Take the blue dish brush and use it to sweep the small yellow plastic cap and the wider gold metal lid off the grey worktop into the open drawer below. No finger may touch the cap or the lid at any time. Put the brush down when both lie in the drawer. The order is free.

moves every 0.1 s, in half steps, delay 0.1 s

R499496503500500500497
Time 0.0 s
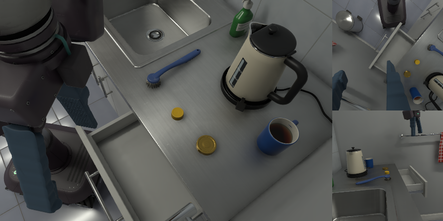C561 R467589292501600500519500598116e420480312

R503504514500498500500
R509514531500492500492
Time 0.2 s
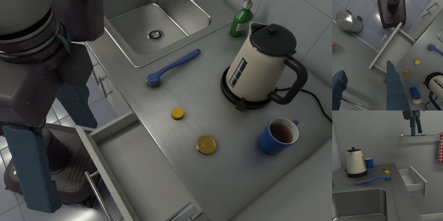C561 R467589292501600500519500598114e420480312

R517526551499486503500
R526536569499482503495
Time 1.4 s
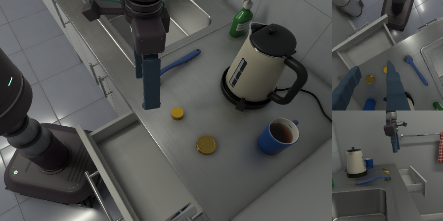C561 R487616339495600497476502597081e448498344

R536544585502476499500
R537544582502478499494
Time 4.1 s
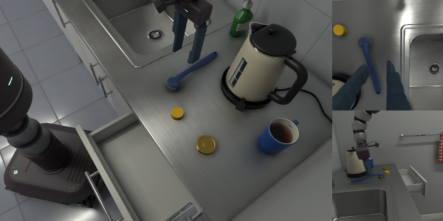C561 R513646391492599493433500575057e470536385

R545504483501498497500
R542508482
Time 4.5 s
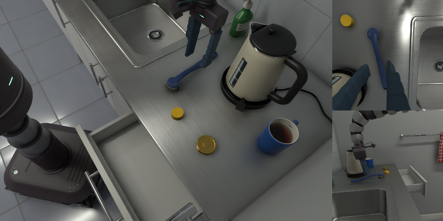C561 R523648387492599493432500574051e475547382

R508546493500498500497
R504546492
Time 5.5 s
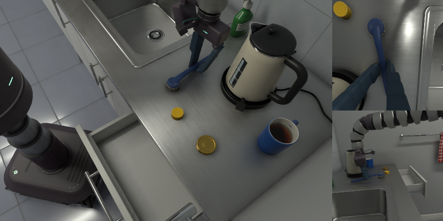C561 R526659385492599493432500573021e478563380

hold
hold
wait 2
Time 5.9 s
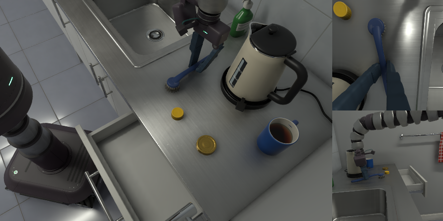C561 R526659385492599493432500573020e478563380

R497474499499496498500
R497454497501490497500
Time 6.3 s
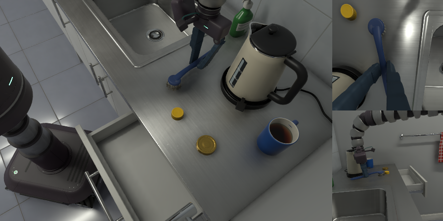C561 R526654385494600493428501569020e477556380

R487476481500466500500
R483488478503466501500
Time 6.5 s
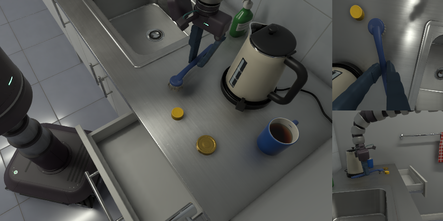C561 R525651383495600492420500560020e476550380

R485492478503466501500
R483494478502464499500
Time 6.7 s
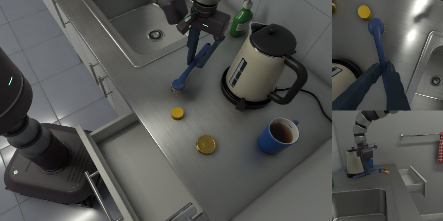C561 R523650382495600492414500551020e475545378

R481494477500466500500
R485492476502466499500
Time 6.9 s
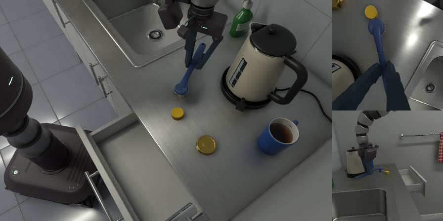C561 R522650379497600492407500536020e474542376

R481498477503464501500
R485494478502466499500
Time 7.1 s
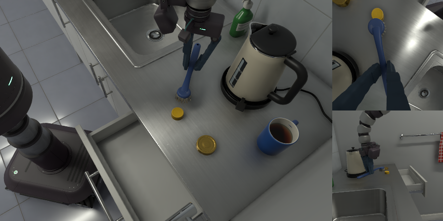C561 R520650376498600493403500523020e473539374

R483492478500466500500
R485492478502464499500
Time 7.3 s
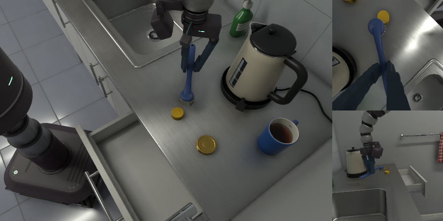C561 R518650374499600493401500510020e472537372

R483496478503464501500
R481498477503466501500
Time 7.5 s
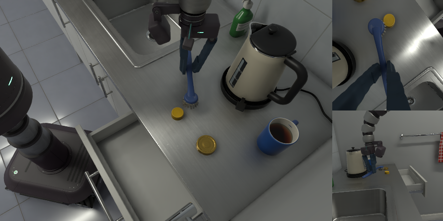C561 R517649372500600493400500496020e471535371

R486494480502468499500
R486492480500470500500
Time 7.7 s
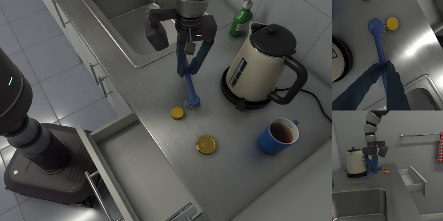C561 R515650370501600495402500483020e470533369

R486496484500476500500
R489496489500484500500
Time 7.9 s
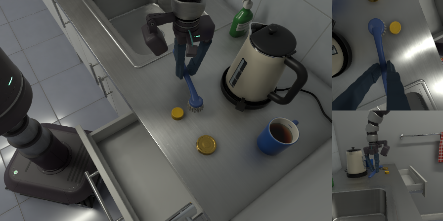C561 R514649368502600495403500474020e469531367

R495496493500492500500
hold
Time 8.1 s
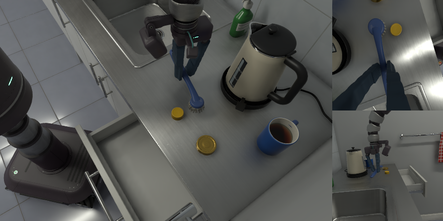C561 R513649367502600495405500468020e468531367

hold
R498496501
hold
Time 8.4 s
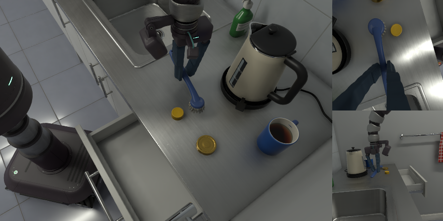C561 R513649366502600495406500467020e468531366

hold
hold
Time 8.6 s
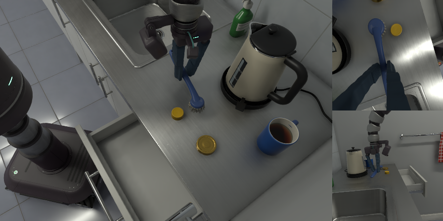C561 R513649367502600495406500467020e468531367

hold
R498496501
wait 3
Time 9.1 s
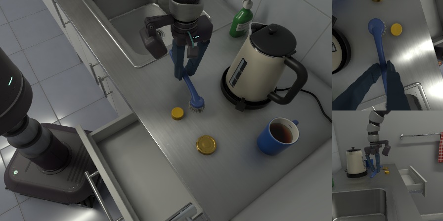C561 R513649367502600495406500467020e468531367

R496500517
R490508531500502500500
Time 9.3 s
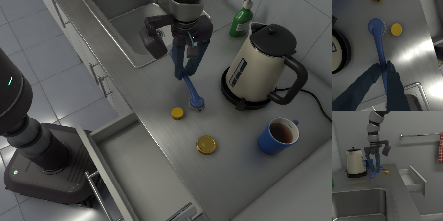C561 R513649367502600495406500467020e468531367

R486524525
R480536503500502500500
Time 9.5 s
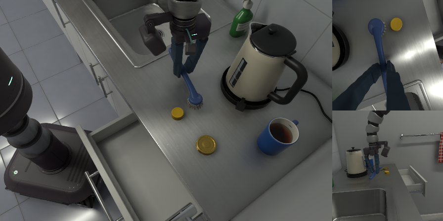C561 R512651371502600495405500468020e468531369

R468526482
R455508470
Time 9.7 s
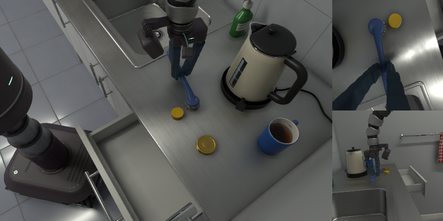C561 R511655371502600495405500468020e468534370

R451496467
R449494466
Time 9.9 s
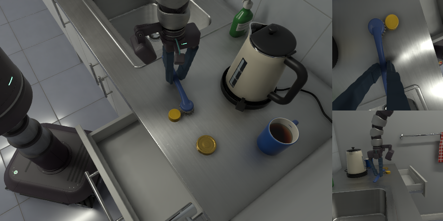C561 R505657367502600495405501468020e466533369

R453494466
R449498466
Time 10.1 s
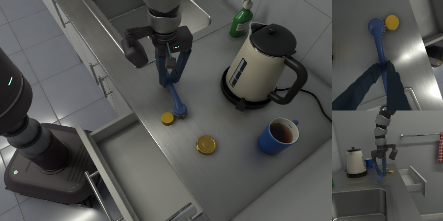C561 R500656364502600495405501468020e464530367

R454496468
R451494467
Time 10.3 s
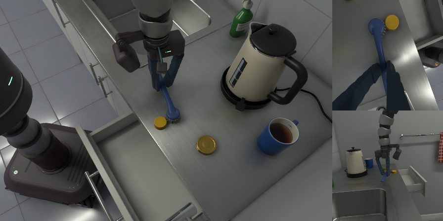C561 R496656361502600495405501468020e462528365

R453494466
R451498467
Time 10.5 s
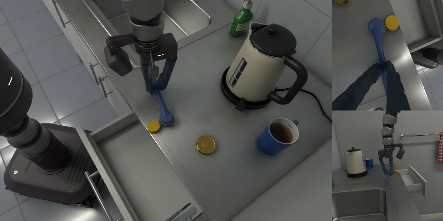C561 R490656357502600495405501468020e460526362

R457496471
R466494478
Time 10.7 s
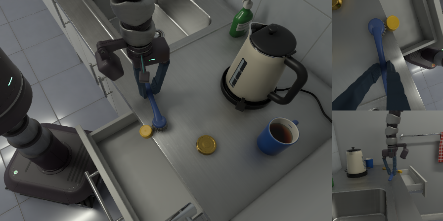C561 R486656354502600495405501468020e458525359

R489478493500498500500
R510464503500496500500
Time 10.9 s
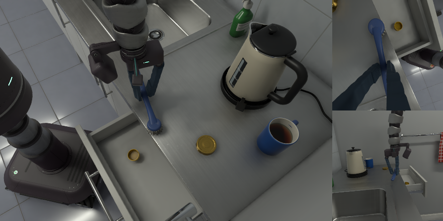C561 R482656351502600495405501468020e456523358

R536460499498488501500
R559468493500478500500
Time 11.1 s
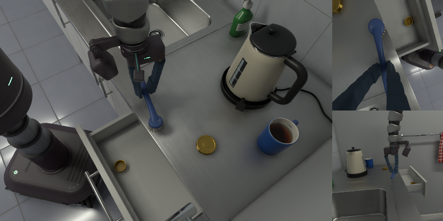C561 R484651352502600495406500466020e455521357

R576482480500472500500
R587494470501468497500
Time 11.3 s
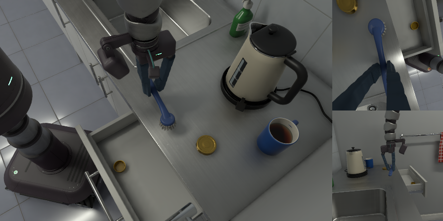C561 R491649351502600495410500457020e457520356

R588498467501468497500
R586500466499468496500
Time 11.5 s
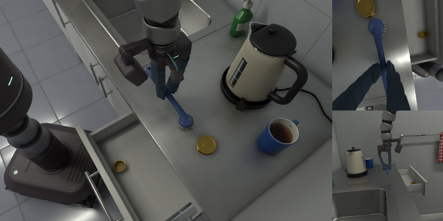C561 R501649347501600496416499446020e462523352

R582498469499468496500
R575500472499472496500
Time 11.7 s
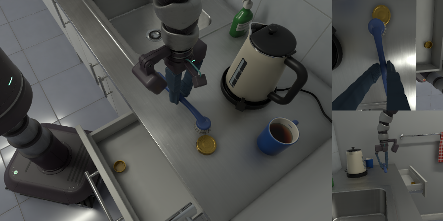C561 R511649343502600496423499436020e466527349

R560498478499478496500
R539500485499484496500
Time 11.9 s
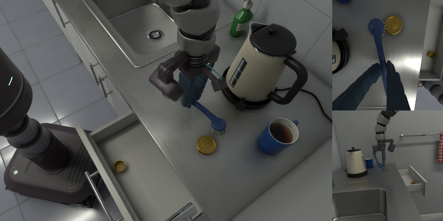C561 R519649340502600497430499429020e470532348

R521496494
hold
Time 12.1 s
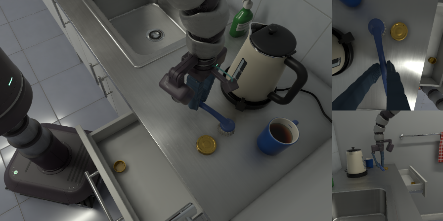C561 R523649339503600496434500425020e472535347

hold
hold
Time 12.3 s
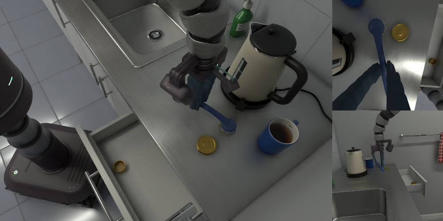C561 R523649339504600496433500425020e472535347

R497498499
hold
R497498499
R497498499
hold
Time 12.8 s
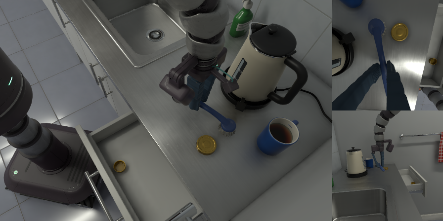C561 R523649339504600496433500425020e472535347

hold
R494514496500496500500
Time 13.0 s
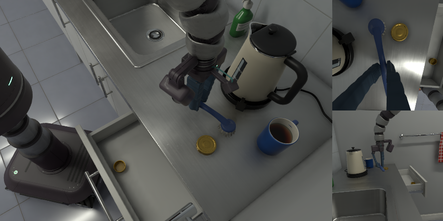C561 R523649339504600496433500425020e472535347

R490532491500494500500
R479532482502494499500
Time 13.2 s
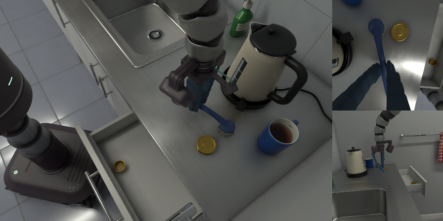C561 R522651339504600496434500425020e472536346

R463520475501496497500
R452506469499498498500
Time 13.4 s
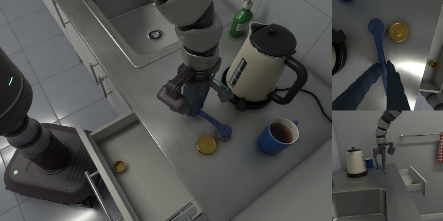C561 R520656336504600497436500423020e472539345

R450498468
R453494466
